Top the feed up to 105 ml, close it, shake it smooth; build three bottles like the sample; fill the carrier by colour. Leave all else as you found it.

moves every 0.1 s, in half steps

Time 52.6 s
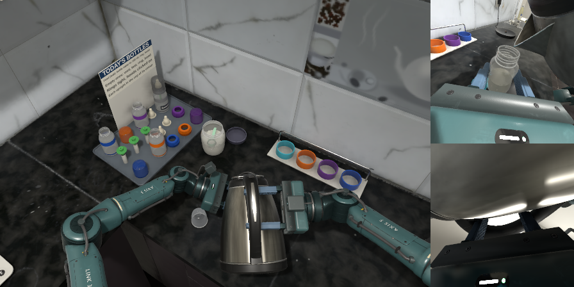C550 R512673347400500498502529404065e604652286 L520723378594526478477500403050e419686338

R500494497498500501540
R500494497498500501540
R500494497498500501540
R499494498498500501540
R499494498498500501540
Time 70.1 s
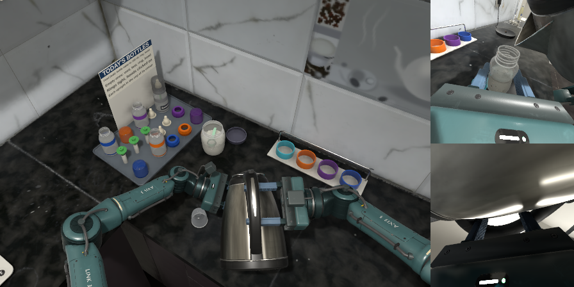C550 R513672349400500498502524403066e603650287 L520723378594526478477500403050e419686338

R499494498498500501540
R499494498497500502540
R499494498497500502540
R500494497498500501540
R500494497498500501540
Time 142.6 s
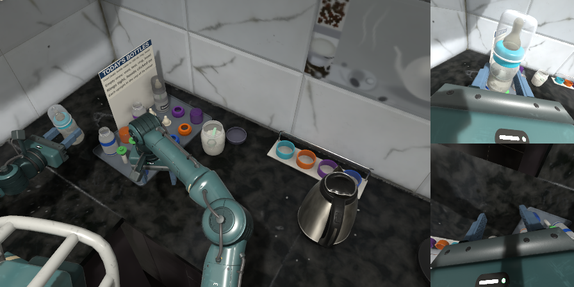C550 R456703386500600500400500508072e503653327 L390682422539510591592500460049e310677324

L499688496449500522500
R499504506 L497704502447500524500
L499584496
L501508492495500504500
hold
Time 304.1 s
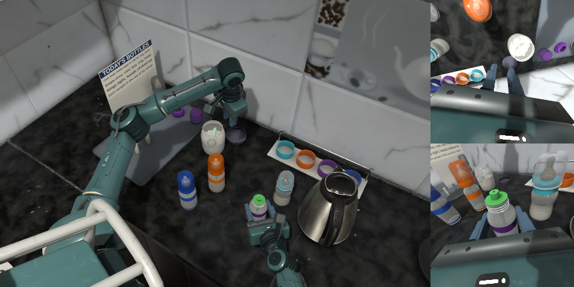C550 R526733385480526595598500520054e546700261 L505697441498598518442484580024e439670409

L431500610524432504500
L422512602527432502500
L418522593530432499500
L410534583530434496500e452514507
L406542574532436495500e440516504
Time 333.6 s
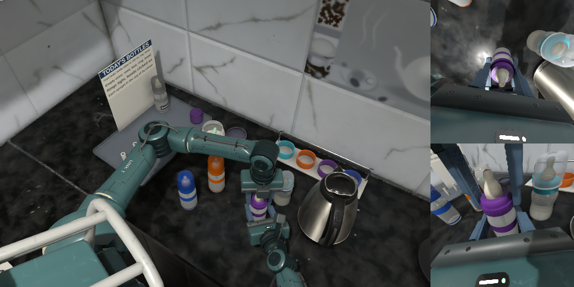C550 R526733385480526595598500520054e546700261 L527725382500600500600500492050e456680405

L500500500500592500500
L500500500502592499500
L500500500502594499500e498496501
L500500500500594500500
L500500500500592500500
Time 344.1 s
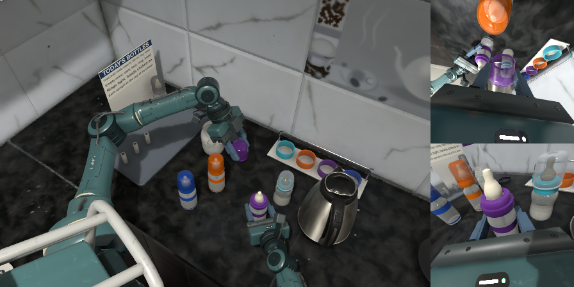C550 R526733385480526595598500520053e546700261 L516703406541587471557500582048e421678411

L550502386500536500500
L550500389500532500500
L542504405500524500500e555496495
L531512427500518500500
L519528457499512498500
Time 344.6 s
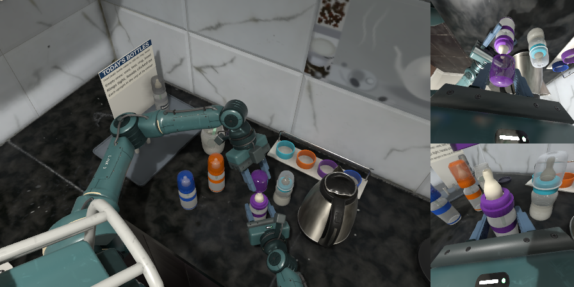C550 R526733385480526595598500520053e546700261 L527705382533587463575500566048e437678410

L508546481
L502550496500502500500
L500544500
L500526500
hold
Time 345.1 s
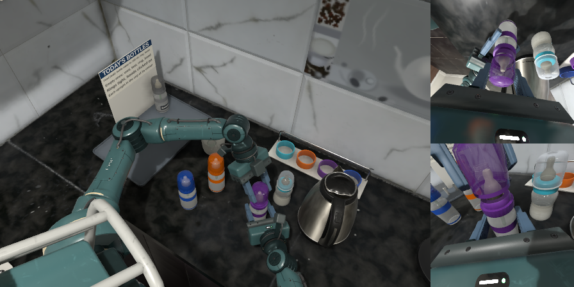C550 R526733385480526595598500520053e546700261 L528715380532587462576500565049e437682410

hold
hold
L501500502500500500508
hold
L500500500
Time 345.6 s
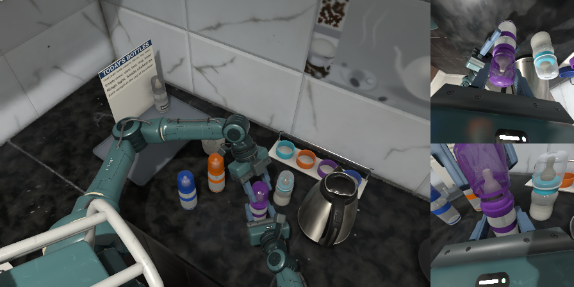C550 R526733385480526595598500520053e546700261 L528715381532587462576500565050e437682410

hold
hold
hold
L504504492509500505500
L506508485520500510500
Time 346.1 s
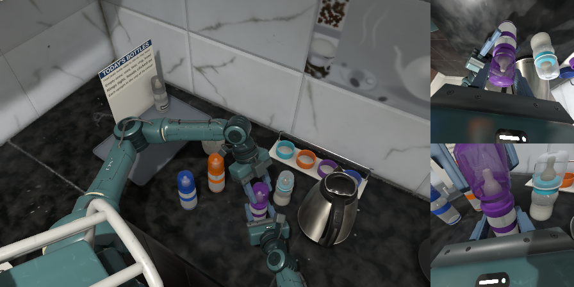C550 R526733385480526595598500520053e546700261 L528715380530589466576499564050e438682410

L506510485526500513500
L504510492523500513500
L500508500513500507500
L497506505
L495502509
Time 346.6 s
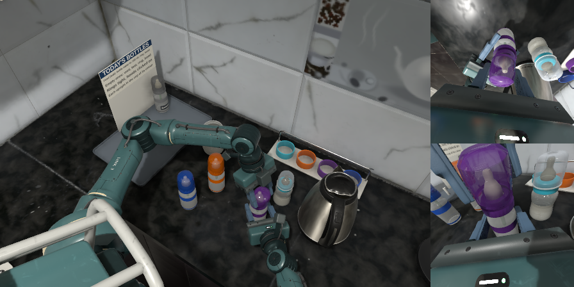C550 R526733385480526595598500520053e546700261 L528717379524595478577496564050e444679409

L494500512
L495500509497500500500
L496500508495498497500
L498500507488498494500e479504506
L498502504483500491500
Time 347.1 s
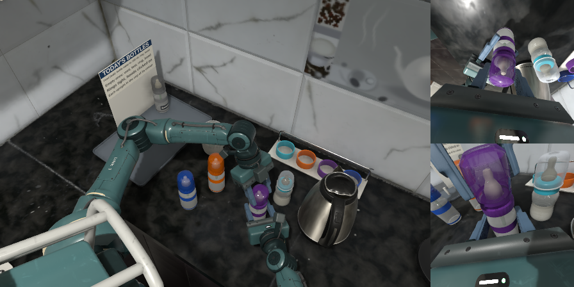C550 R526733385480526594598500521053e546699261 L527717380527592471576498565050e441680410

L500504503483500491500
L500504500484500492500
L502508499488500494500
L503510498
L500510497499500498500
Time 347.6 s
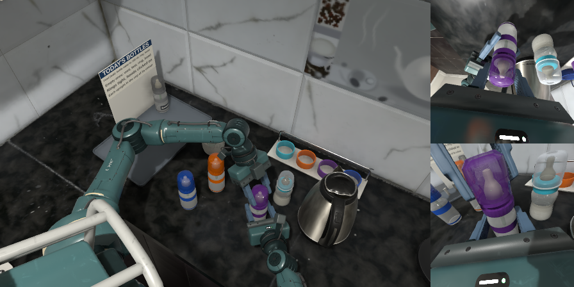C550 R526733385480525595598501520053e546700260 L528718380533586462576500565050e436683410

hold
hold
L502508499500500503500
hold
hold
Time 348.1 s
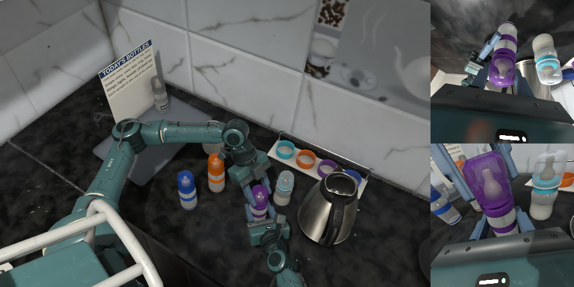C550 R526733385480526595598501520053e546700260 L528718380533586462576500565050e436683410

L500506500501500502490
hold
hold
L502506499
L502506499
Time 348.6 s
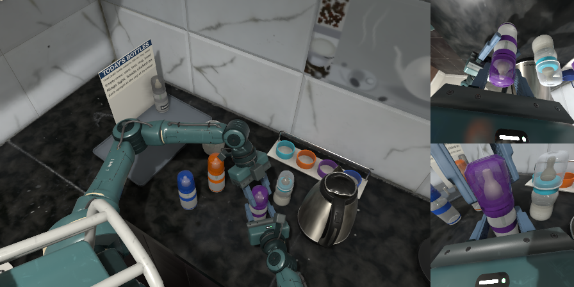C550 R526733385480526595598500520053e546700261 L528719380532587462576500565050e436683410

L503510498
L503516498
L502522496
L502524496
L503530495498500501500
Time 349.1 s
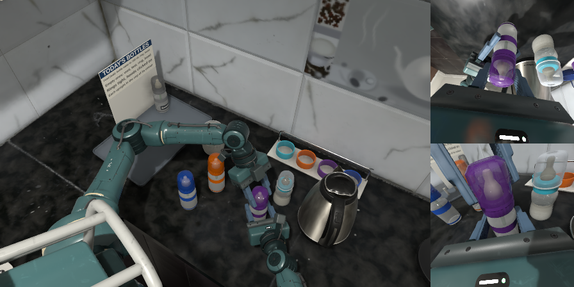C550 R526733385480526595598500520053e546700261 L528720380533587462576500565050e436684410

hold
hold
hold
L503520498
L502510499
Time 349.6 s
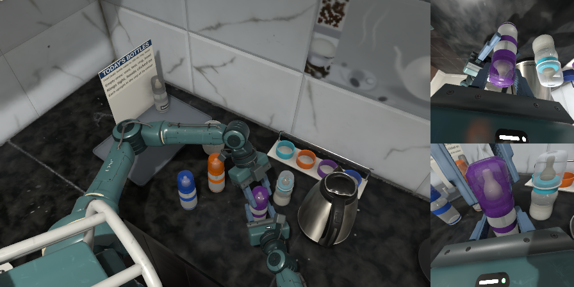C550 R526733385480526595598501520053e546700261 L528720380533586462576500565049e437684410

L500500500
L500494500
L499492498
L499492498
hold
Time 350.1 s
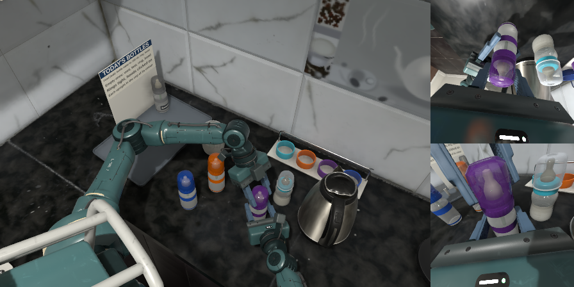C550 R526732385480525595598500520053e546700261 L528719380533587462576500565049e436684410

hold
hold
L500498500500500500516
hold
hold
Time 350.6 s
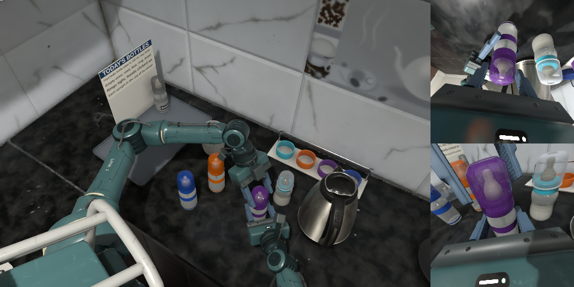C550 R526733385480526595598500521053e546700261 L528719380533587462576499565064e436684410

hold
hold
hold
hold
hold
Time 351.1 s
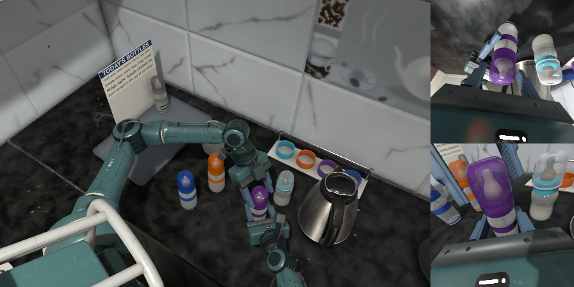C550 R526733385480526595598500520053e546700261 L528719380533587462576500565065e436684410

hold
R500500500500500500521
hold
hold
hold
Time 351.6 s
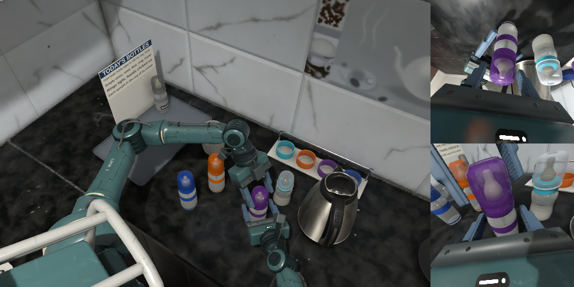C550 R526733385480526595598500520074e546700261 L528719380533587462576500565065e436684410

hold
hold
hold
hold
R504494479 L495478504
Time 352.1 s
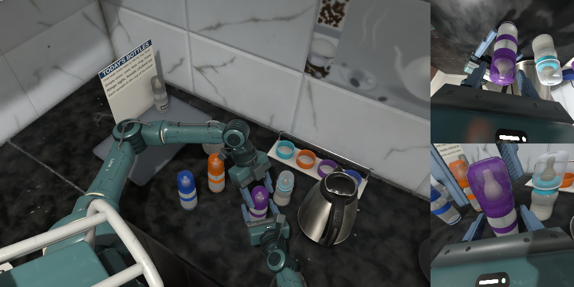C550 R526733385480526594598500521074e546700261 L528718380533587462576500565065e436684410

R509488457 L492454509e497478502
R513484446 L490438510e500474503
R512486447 L492434509e502476499
R510484449 L495422507e513472497
R509482447 L500414500e519466495
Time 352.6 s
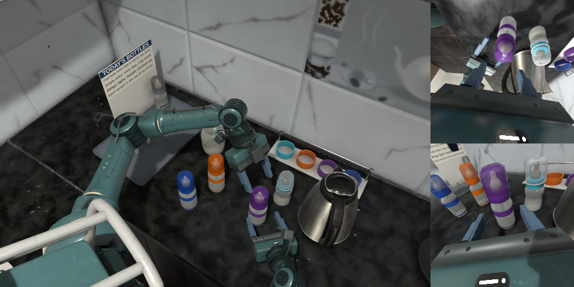C550 R529729371480526595598500520074e551694249 L526700382533587462576500565065e437677410

R508464458 L502424496
R506444475 L502446496
R503418495 L502472499
R501400507
R497386512
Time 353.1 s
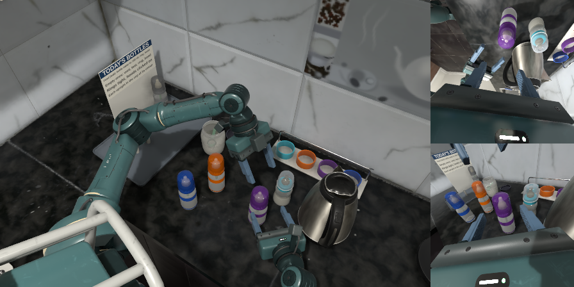C550 R531709367480526595598500520074e553677243 L526690381533587462576500565065e440673409

R497382512
R497390512
R497404510
R499426508
R499448506
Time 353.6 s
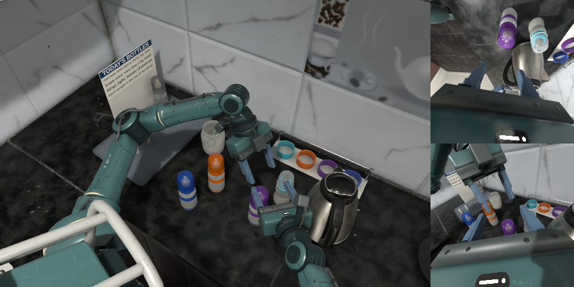C550 R530683369480526594598500521074e549655244 L526690381533587462576500565065e440673409

R500474503
hold
hold
hold
B500499505
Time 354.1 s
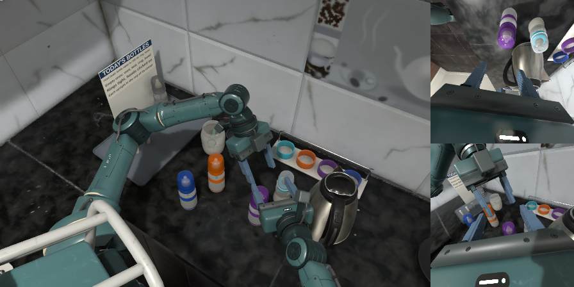C550 R530681370480526594598500521074e548653244 L526690382533587462576500565065e440673409

B500497513
R500500500 B500495523
B500494532
B500493541
B501491549
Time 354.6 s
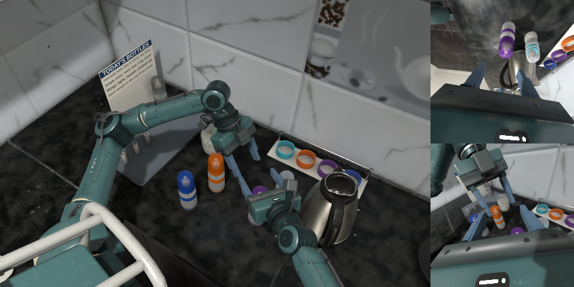C550 R520681377469526592595500532074e552654252 L515690388537587466568500573065e429673407

B501489557
B501488563
B501487569
B501486574
B501485577
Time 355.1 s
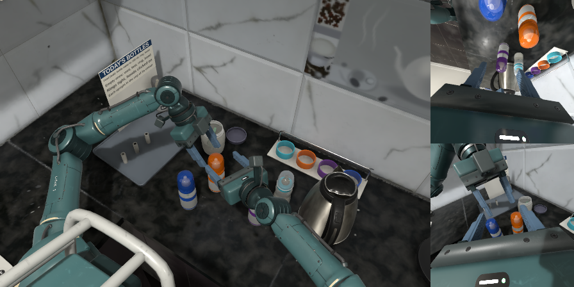C550 R496681388447526581584500554074e558654275 L489690398544587476547500588065e401673395

B501485580
B501485582
B501485582
B501485581
B502485579
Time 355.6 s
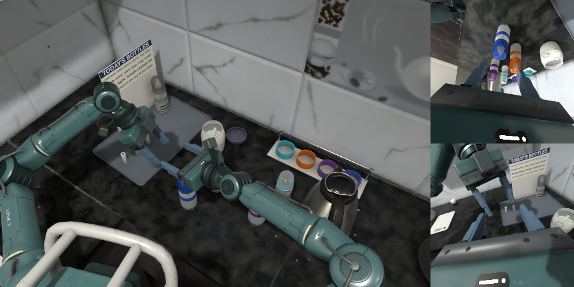C550 R465681393425526561564500577074e558654304 L455690401549587491519500598065e372673371

B502485576
B501486572
B500487568
L499500498 B501489562
B501490554
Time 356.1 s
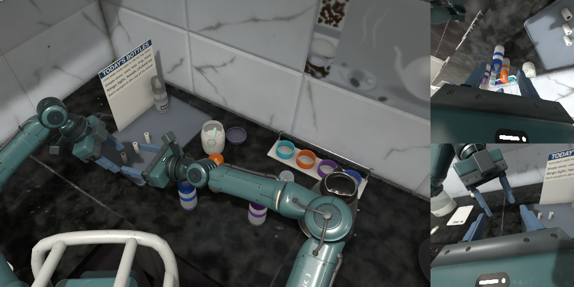C550 R439681390412526540542500591074e551654328 L427690395550587504493500600065e354673344

B501491546
B500493538
B500495530
B500496520
B500498511
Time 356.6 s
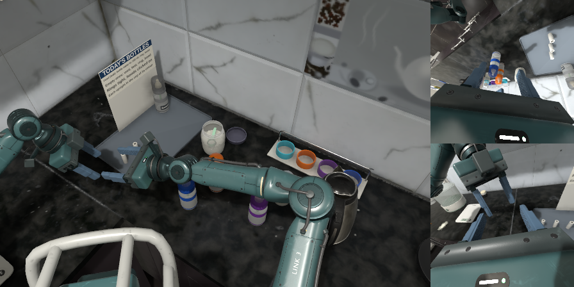C550 R427681387408526530531500595074e545654340 L415690390549586509482500598065e348673329

hold
hold
hold
hold
R521510501499502498500
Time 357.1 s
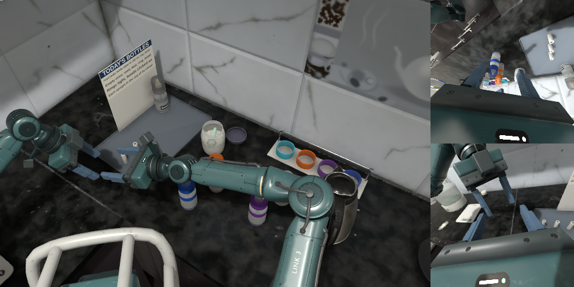C550 R427681387408526530531500595074e545654340 L415690390549587509482500598065e348673329

R545520505499504496500
R570530508497510492500
R586540511493514488500
R596546511493516485500
R601548512492518483500
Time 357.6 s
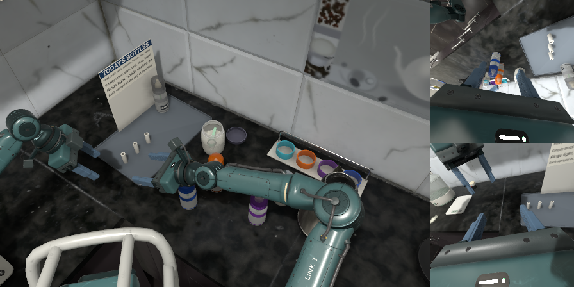C550 R449691389415536539542501591074e556650333 L415690390549587509481500598065e348673329

R605548514492520483500
R604548512492520483500
R596544511493518485500
R581538510494514489500
R561528506497508492500
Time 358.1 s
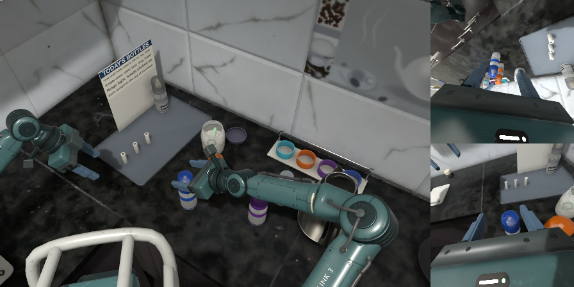C550 R474703392427548548555500583074e566644323 L415690390549587509481500598065e348673329

R542520505498504494500
R521510504
hold
hold
hold
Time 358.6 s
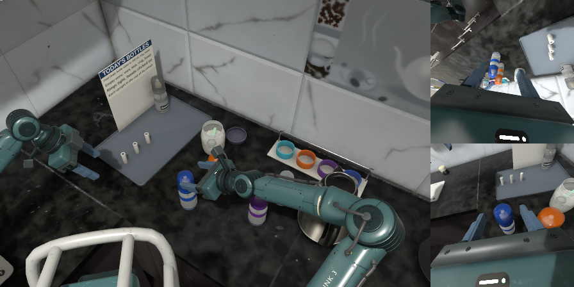C550 R477705393429550549556500583074e568645322 L415690390549587509481500598065e348673329

hold
R487520506
R476538511
R471548515
R474548515
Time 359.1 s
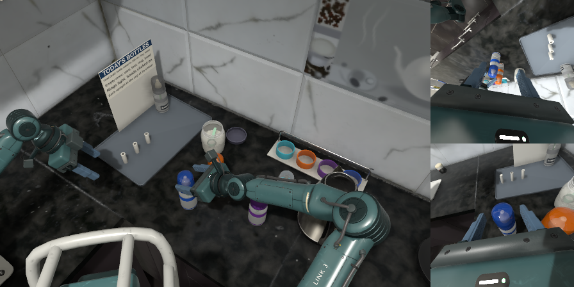C550 R473713395429550549556500583074e564648327 L415690390549587510481500598065e348673329

R478544515
R483536511
R491520507
hold
R500500500
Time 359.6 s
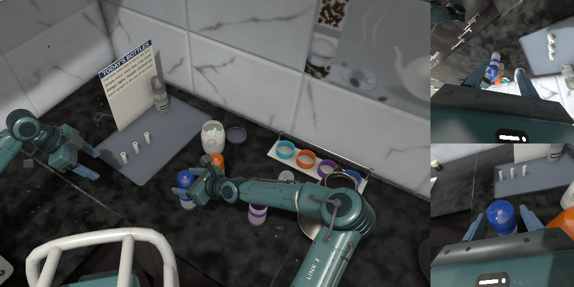C550 R470719398429550549556500583074e561653332 L415690390549587510481500598065e348673329

R502500499500502500492
hold
R500500500500500500500
R500500500500500500492
R500500500
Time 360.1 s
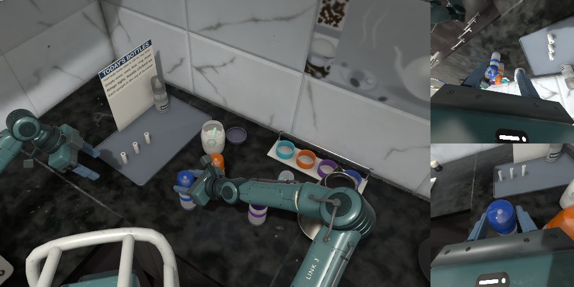C550 R470719397429550549557500582058e560652332 L415690390549587509481500598065e348673329

R499500498500500500492
hold
R500500500500500500492
hold
R500500500500500500492
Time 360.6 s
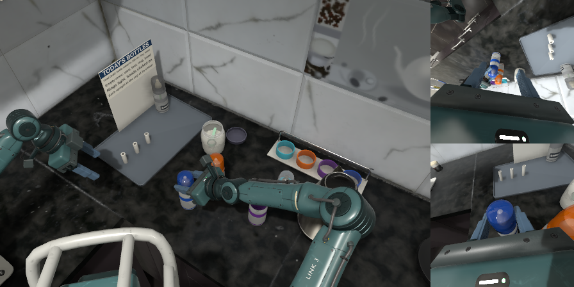C550 R470719397429550549557500582050e560652332 L415690390549587509481500598065e348673329

hold
hold
R500476500
R501446502
R505416503500504500500
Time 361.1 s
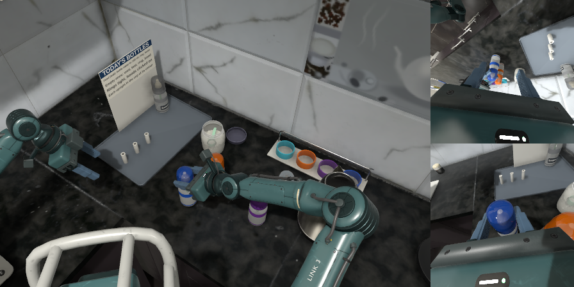C550 R470711398429550550557500582050e560649330 L415690390549587509481500598065e348673329

R512400503500506500500
R525388503500508500500
R541386506500510500500
R557394511500512500500
R568408512500512500500e538486447
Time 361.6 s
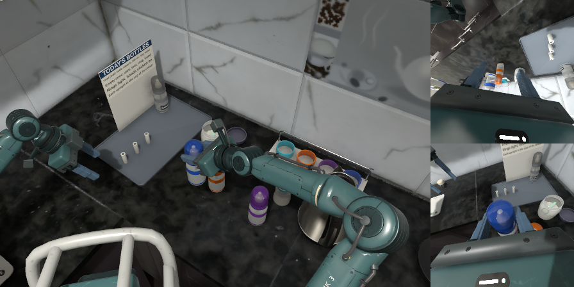C550 R480683399434550556564500577050e563633316 L415690390549587509482500598065e348673329

R580428514500512500500
R588446515500512500500
R598460514500512500500e551526462
R612468516500514500500e557542465
R622480519500516500500e554546465
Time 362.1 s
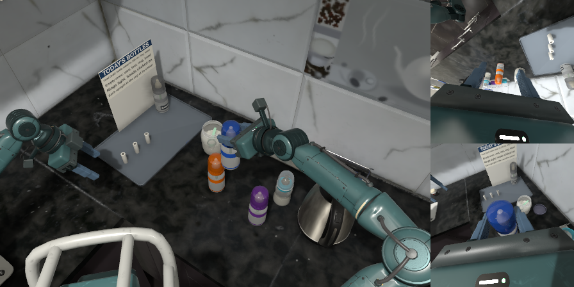C550 R507670403441550563573500568050e576639305 L415690390549587510481500598065e348673329

R623492517500516500500e548550470
R623498517500516500500e542550472
R623500517500516500500
R623500517500516500500
R623500517500516500500
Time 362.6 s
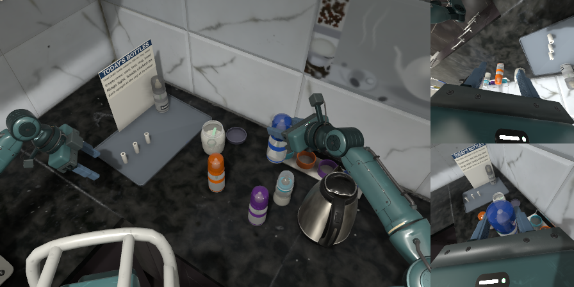C550 R540669408451550571582500557050e587651297 L415690390549587509481500598065e348673329

R625500519500516500500
R626500518502516499500e516536495
R625500516502516499500
R625504516500516500500
R620510517500516500500
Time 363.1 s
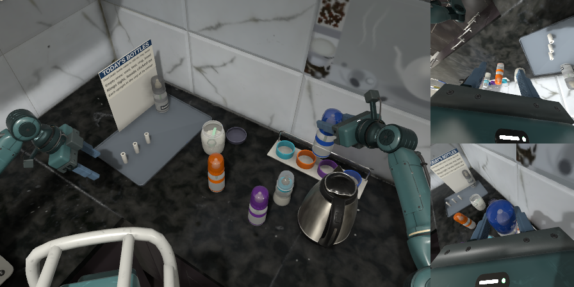C550 R574670412461550578590500545050e591659296 L415690390549587510481500598065e348673329

R615522516500514500500
R608544514500514500500
R600566513500514500500
R583586511500512500500
R562600507500512500500
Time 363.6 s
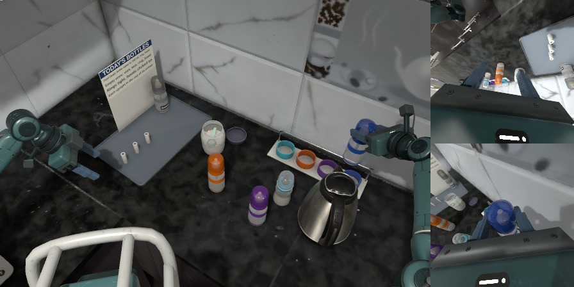C550 R600687416471550581594501534050e591666301 L415690390549587510481500598065e348673329

R539602505500510497500
R520594502500508497500
R506574501500504500500
R503552500
R500526500500502500500
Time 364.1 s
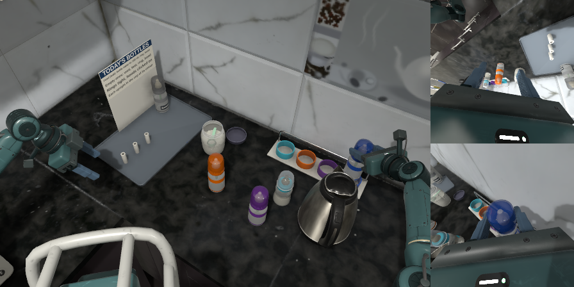C550 R605707416475550583596500529050e592674301 L415690390549587510481500598065e348673329

hold
hold
hold
hold
R503508500
R504518499e501518502
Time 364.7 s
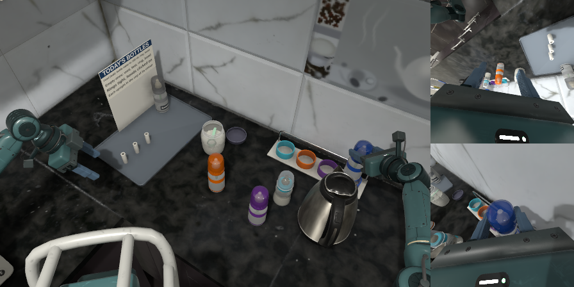C550 R605708416476550583596500528050e592675301 L415690390549587510481500598065e348673329

R504524499
R503522498
R500512500
hold
hold
hold
